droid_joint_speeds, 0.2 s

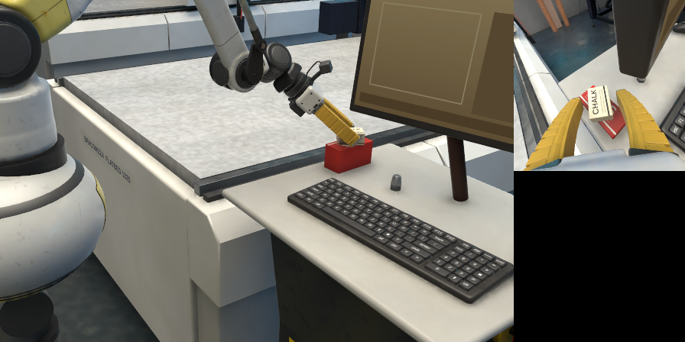R joints -8 60 152 -37 55 53, 776 -28 79, 63 -41 -66, -54 -84 0, 67. Torso joints 237. Camera -117 -939 553, 51 75 -41, 83 -56 1

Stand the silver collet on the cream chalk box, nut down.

[-0.06, -0.17, 0.05, -0.03, 0.03, 0.06, 0.40, 0.000]
